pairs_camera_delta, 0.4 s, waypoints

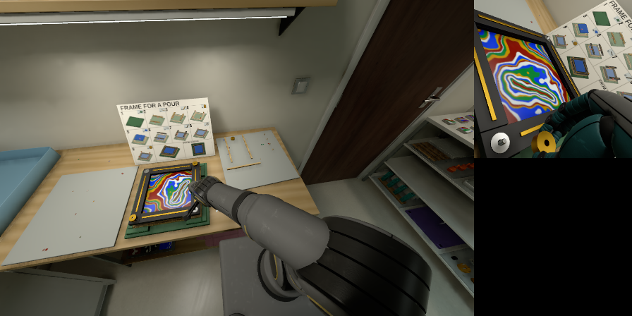R -145 150 596, 0 65 76, -61 -60 52, 16, tips 12 24 104, 20 53 105, 6 52 105. Base. Head -9 49. Camera 653, 0 -66 -75

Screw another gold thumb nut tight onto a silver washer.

position x=-5 y=+18 z=+1 rotation rx=-0.4 ry=-0.4 rz=-0.4 grip=-15 thumb thumb_x=+2 thumb_y=+19 thumb_z=-6 index index_x=-2 index_y=-11 index_z=-4 middle middle_x=-1 middle_y=-7 middle_z=-3 | base forward=+0 left=-1 turn_left=+0.0 | head pan=+0.0 tilt=-0.1
